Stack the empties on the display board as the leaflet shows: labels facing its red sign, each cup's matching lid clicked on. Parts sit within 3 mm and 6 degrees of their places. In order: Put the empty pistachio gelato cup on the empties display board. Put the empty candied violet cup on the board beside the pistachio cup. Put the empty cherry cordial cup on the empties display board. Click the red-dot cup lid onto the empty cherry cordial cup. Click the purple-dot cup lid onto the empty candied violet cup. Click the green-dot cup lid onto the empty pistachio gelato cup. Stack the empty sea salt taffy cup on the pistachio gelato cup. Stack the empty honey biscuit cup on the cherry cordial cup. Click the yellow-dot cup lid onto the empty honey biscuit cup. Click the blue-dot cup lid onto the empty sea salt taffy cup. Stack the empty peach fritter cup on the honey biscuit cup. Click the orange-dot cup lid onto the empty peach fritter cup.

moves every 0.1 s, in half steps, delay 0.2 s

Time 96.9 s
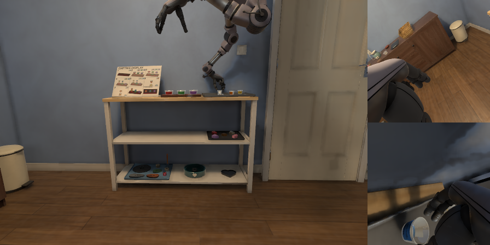C511 R581514696517593466589500545048t515515625i523579625m505579625r489540566l473538559e595412659 L489442481500600500600500498096t515512623i526395624m505394625r484394622l460398603e583433483

R501514499
hold
R500502500
hold
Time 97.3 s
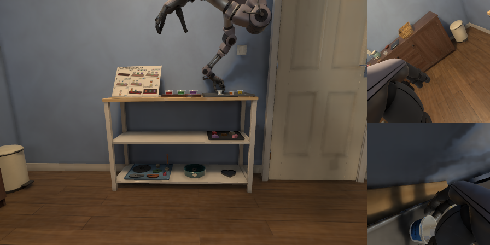C511 R581519696517593466589500545050t515515624i523580625m505579625r489540566l473538560e591416656 L489442481500600500600500498096t515512623i526395624m505394625r484394622l460398603e583433483

hold
Rt500502500i500498500m500498500
Rt500505500i500495500m500495500
hold
Rt500505500i500495500m500495500
Rt500504500i499495500m500495500
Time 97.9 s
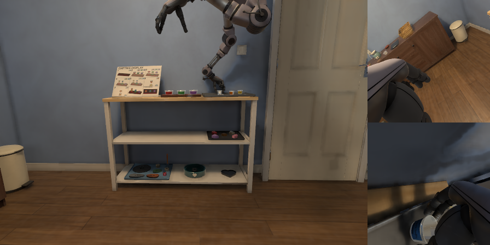C511 R581519696517593467589500545047t515516625i523578626m505577625r489540566l473538560e591417656 L489442481500600500600500498096t515512623i526395624m505394625r484394622l460398603e583433483

Rt500504500i499495500m500495500
Rt500504500i499494500m500495500
Rt500505500i499494500m500495500
Rt500502500i500499500m500499500
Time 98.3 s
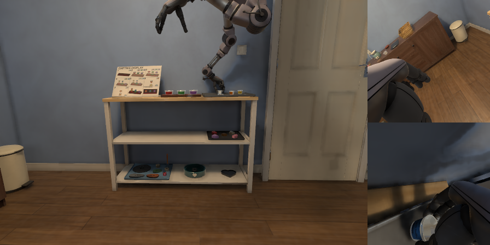C511 R581519696517593467589500545035t515521625i523571626m505571625r489540566l473538560e591417656 L489442481500600500600500498096t515512623i526395624m505394625r484394622l460398603e583433483

Rt501506499i500498499m500499499r500500499l500500498
Ri500499499r500500497
R500496500t501507498i500496499m500497499l500500497
R499490501500498500500t500506499r500500497
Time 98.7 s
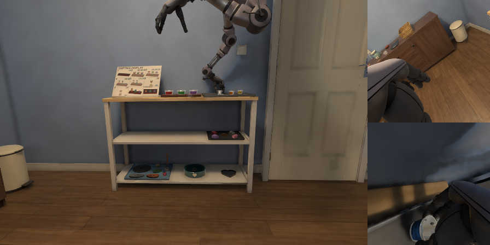C511 R581519696517593467589500545033t515521625i522569626m505569626r489540566l473538560e591417656 L489442481500600500600500498096t515512623i526395624m505394625r484394622l460398603e583433483

R497474500500490500500
R491460495500482500500i500495499r500501498l500501498
R479460487500474500500
R463466481500466500500
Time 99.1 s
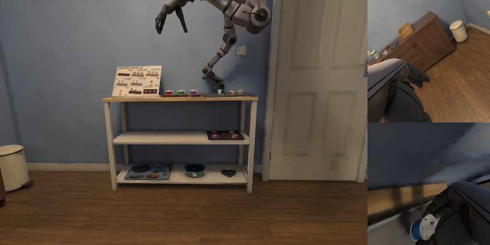C511 R581516696518593467588500548032t515523624i522569625m505569625r489540562l473538556e594414657 L489442481500600500600500498096t515512623i526395624m505394625r484394622l460398603e583433482

R452474476499462499500
R450484475499462499500
R447490475500462500500
R447494472500460500500
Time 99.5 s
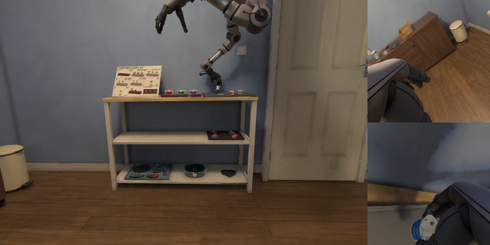C511 R574508693526593473574499567031t514522625i522569625m505569625r489541561l473539555e600412657 L489442481500600500600500498096t515512623i526395624m505394625r484394622l460398603e583433483

R447496472499462501500
R444494472499460501500
R446494474500460500500
R447496472500462500500t502507499
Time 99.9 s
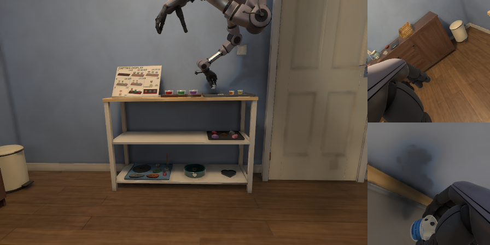C511 R563506687533593481552500586031t514522625i522569625m505569625r489541561l473539555e600417650 L489442481500600500600500498096t515512623i526395624m505394625r484394622l460398603e583433483

R447496472500462500500
R449496473501462501500
R449496473501462501500
R450496472500462500500
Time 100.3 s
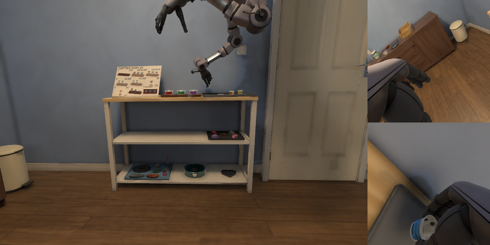C511 R552505682537592491525500597031t515523625i522569625m505569625r489541561l473539555e598422641 L489442481500600500600500498096t515512623i526395624m505394625r484394622l460398603e583433483

R447494472499462501500
R449494473499462501500
R450494475500460500500
R450496472500462500500
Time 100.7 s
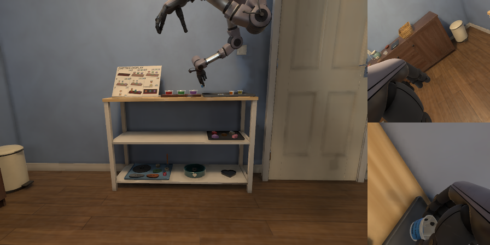C511 R541504676538593501496500600031t515523625i522569625m505568625r489541561l473539555e597426633 L489442481500600500600500498096t515512623i526395624m505394625r484394622l460398603e583433483

R450496472500462500500
R449496473500462503500
R449494473500462503500
R452494473500462500500
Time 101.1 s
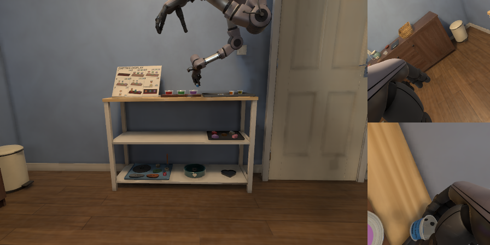C511 R530503671537592512468500595031t515523625i522569625m505568625r489541561l473539555e595428627 L489442481500600500600500498096t515512623i526395624m505394625r484394622l460398603e583433483

R449494473500462500500
R449496473499462501500
R450496475499462501500
R453494475499462501500
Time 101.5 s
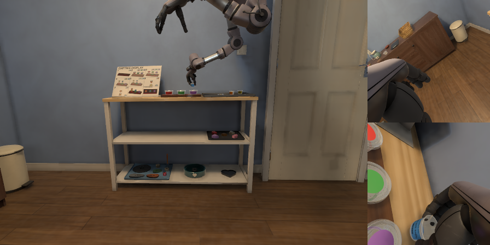C511 R518501666531592523442500581031t515523625i522569625m505568625r489541561l473539555e594430622 L489442481500600500600500498096t515512623i526395624m505394625r484394622l460398603e583433483

R450496475499460501500
R449498473500460500500
R452500473500462500500
R452502473499462501500t500507499i500497500
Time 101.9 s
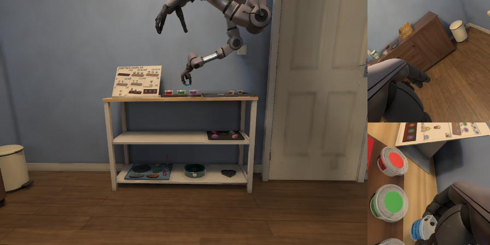C511 R507500660523593530421500561031t515523625i522569625m505568625r489541561l473539555e592431619 L489442481500600500600500498096t515512623i526395624m505394625r484394622l460398603e583433483

R458512478499466501500
R466520484499472501500
R481516491500484500500
hold
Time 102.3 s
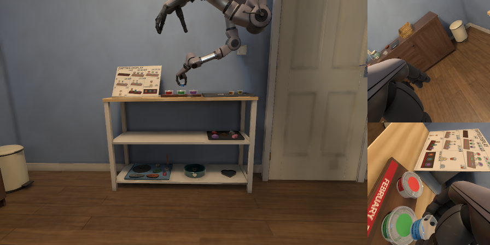C511 R497501655514592535407500537031t515523625i522569626m505569625r489541561l473539555e589432617 L489442481500600500600500498096t515512623i526395624m505394625r484394622l460398603e583433483

R501502499
R501500499499500501500
hold
hold
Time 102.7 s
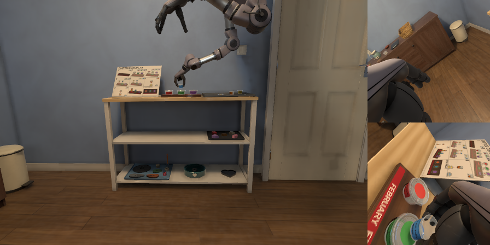C511 R494503654512592536405500531031t515523625i522569626m505569625r489541561l473539555e587433617 L489442481500600500600500498096t515512623i526395624m505394625r484394622l460398603e583433483

R500510503493500502500
R502518504489502504500
R502518504
R500514500497500500500
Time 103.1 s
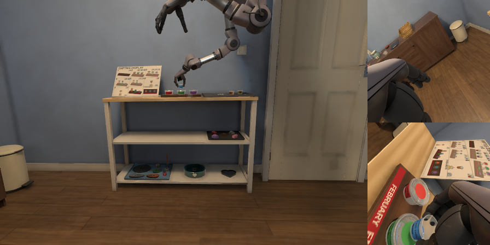C511 R494504654511593535405500530031t515523625i522569626m505569625r489541561l473539555e587432618 L489442481500600500600500498096t515512623i526395624m505394625r484394622l460398603e583433483

R500510500
R499506501
R500504500
hold
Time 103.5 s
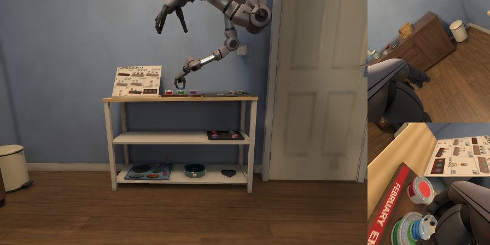C511 R494508654510595531405500531031t515523625i522569626m505569625r489541561l473539555e587432619 L489442481500600500600500498096t515512623i526395624m505394625r484394622l460398603e583433483

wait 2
Rt501503500i500498500m500499500
R500500500t499500500i500499500m500499500
Rt500499500i500501500m500501500
hold
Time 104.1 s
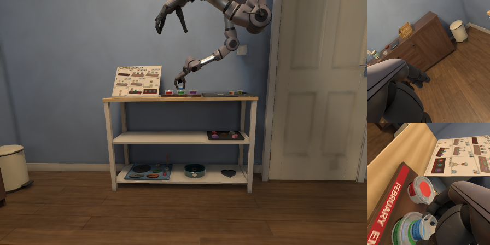C511 R494508654510595531405500531032t514523625i522570626m505569625r489541561l473539555e587433618 L489442481500600500600500498096t515512623i526395624m505394625r484394622l460398603e583433483

Rt501499500i500502500m500502500
hold
Rt500496500i500505500m500505500
Rt500493500i501508500m500508500r500499503l500499502
Rt500493500i501508500m500508500r500499504l500499503
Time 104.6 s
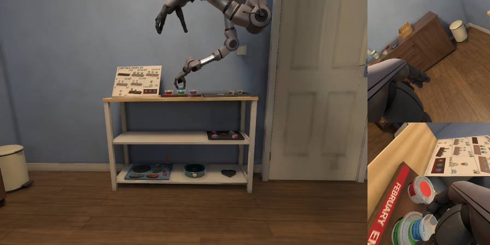C511 R494508654510595531405500531036t515521625i523572626m505571625r489541561l473539555e587433618 L489442481500600500600500498096t515512623i526395624m505394625r484394622l460398603e583433483

Rl500499504
Rr500500502
Rm500501500
Rr500500501
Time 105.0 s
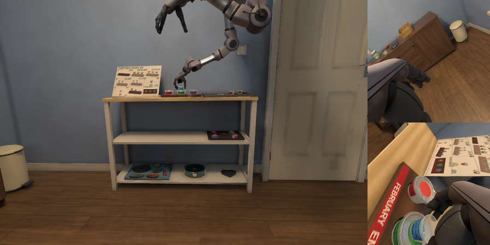C511 R494508654510595531405500531052t515514625i523580626m505580625r489540565l473537559e587433618 L489442481500600500600500498096t515512623i526395624m505394625r484394622l460398603e583433483

hold
R500494500
R500484500
R504466501
R507444501503502500500
R530442508507504498500
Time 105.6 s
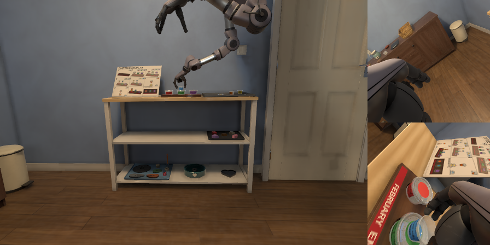C511 R494505654510595531405500531052t515513625i523580626m505580625r489540566l473537559e587432619 L489442481500600500600500498096t515512623i526395624m505394625r484394622l460398603e583433483

R566460516510506495500
R595482523514508493500
R602500524515508495500
R604508525512508495500
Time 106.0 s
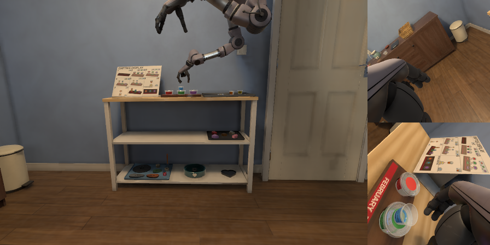C511 R504495657513592536406500534052t515513625i523580626m505580625r489540566l473537559e596430620 L489442481500600500600500498096t515512623i526395624m505394625r484394622l460398603e583432482

R608512526512508495500
R605512526514508493500
R606512525514508493500
R602510524514508493500
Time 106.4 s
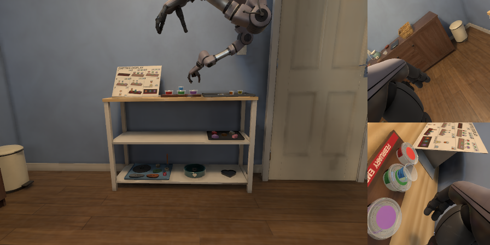C511 R527496662519588544408500540052t515513625i523580626m505580625r489540566l473537559e612421624 L489442481500600500600500498096t515512623i526395624m505394625r484394622l460398603e583432482

R604512525514508493500
R605512526514508493500
R604512528512508492500
R604512525512508492500
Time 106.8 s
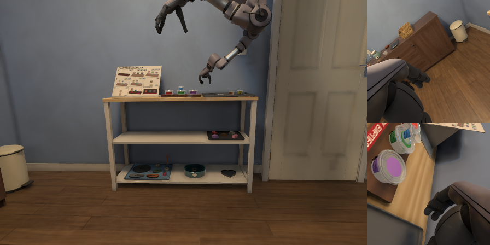C511 R550498668526582551411500545052t515513625i523580626m505580625r489540566l473537559e624412627 L489442481500600500600500498096t515512623i526395624m505394625r484394622l460398603e583432482

R604510525512508492500
R604510525512508492500
R602512526512508492500
R601512525512508492500
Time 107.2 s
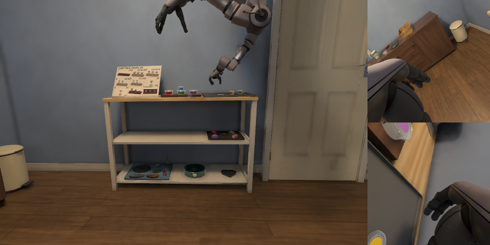C511 R573501674533575557414500550052t515513625i523580626m505580625r489540566l473537559e631404629 L489442481500600500600500498096t515512623i526395624m505394625r484394622l460398603e583433482

R604512525512508492500
R604512525512508492500
R605510526512508492500
R602512526511508491500
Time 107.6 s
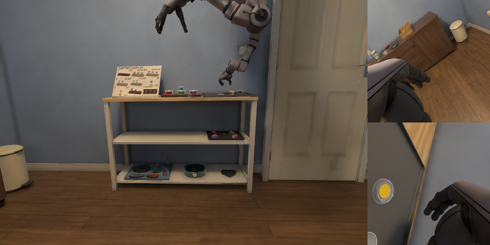C511 R595503679540568561417500555052t515513625i523580626m505580625r489540566l473537559e635399630 L489442481500600500600500498096t515512623i526395624m505394625r484394622l460398603e583433482

R599514527511508491500
R588518522509508492500
R565520515508506494500
R537518509504504496500
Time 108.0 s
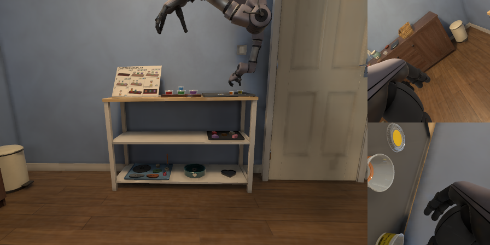C511 R617505685548560564420500560052t515513625i523580626m505580625r489540566l473537559e635398630 L489442481500600500600500498096t515512623i526395624m505394625r484394622l460398603e583433482

R516508503
hold
hold
hold
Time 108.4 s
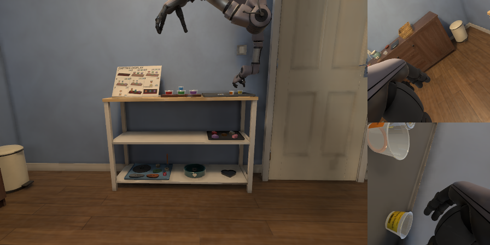C511 R625508687551557565421500561052t515513625i523580626m505580625r489540566l473537559e633401629 L489442481500600500600500498096t515512623i526395624m505394625r484394622l460398603e583433483

R497526500
R497548500
R496550499
R500540500500502500500
R500526500
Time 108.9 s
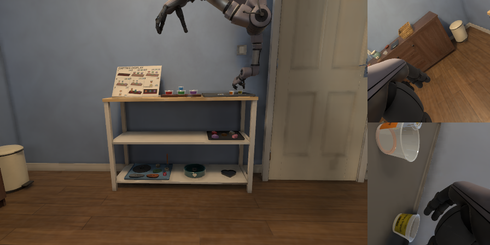C511 R624513687551557565421500562052t515513625i523580626m505580625r489540566l473537559e630406628 L489442481500600500600500498096t515512623i526395624m505394625r484394622l460398603e583433483

R499514499
hold
hold
hold
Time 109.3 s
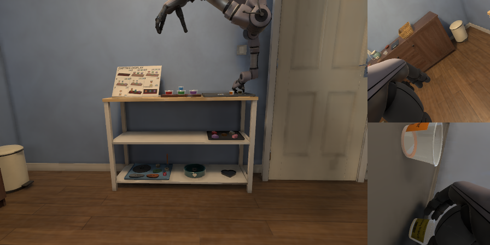C511 R624519687551557564422500562052t515513625i523580626m505580625r489540566l473537559e624412627 L489442481500600500600500498096t515512623i526395624m505394625r484394622l460398603e583433483

Rt500504500i500496500m500496500
Rt500505500i499494500m500495500
Rt500505500m500495500
Rt500505500i499493499m500495500
Rt500505500i499492499m500495500
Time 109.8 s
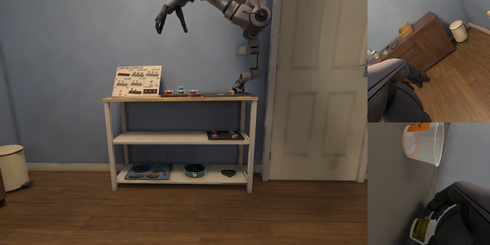C511 R624519687551557564422500562046t515516625i523577626m505577625r489540566l473537559e624412627 L489442481500600500600500498096t515512623i526395624m505394625r484394622l460398603e583433483

Rt500505500m500495500
Rt500505500i500495500m500495500
Rt500501499i500501500m500498500
Rt501506498i500498499m500498499r500500499
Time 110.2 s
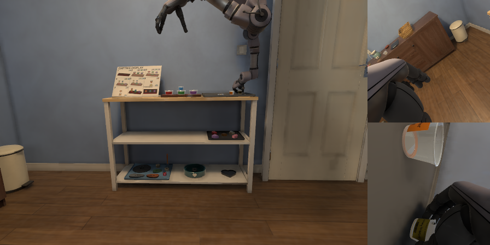C511 R624519687551557564422500562035t515521625i522569625m505571625r489540566l473537559e624412627 L489442481500600500600500498096t515512623i526395624m505394625r484394622l460398603e583433483

Rr500500498l500501498
R500498500t501506499r500500497l500500498
R500496500i500497500r500500497l500500497
R496480499500498500500t500505500r500501498l500500498
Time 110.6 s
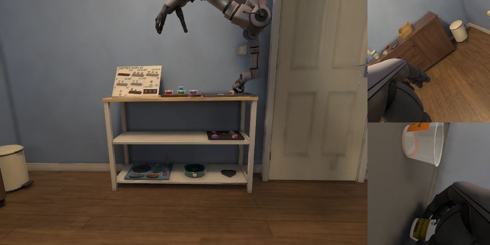C511 R624519687551557564422500562033t515522624i522569625m505571625r489540565l473538559e624412627 L489442481500600500600500498096t515512623i526395624m505394625r484394622l460398603e583433483

R487454497
R464444492500496500500
R427454486500494500500
R398468479501492501500
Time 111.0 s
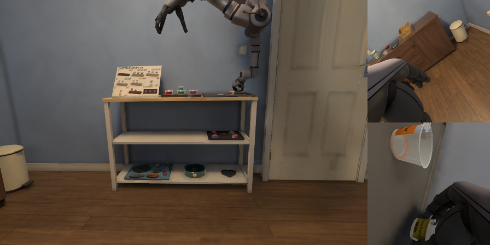C511 R623514686551557564421500562033t515522625i522569625m505571625r489541562l473538556e628407628 L489442481500600500600500498096t515512623i526395624m505394625r484394622l460398603e583433482

R391480475501492501500
R392486477500492500500
R391490478500492500500r500500499l500501499
R391490475501492501500
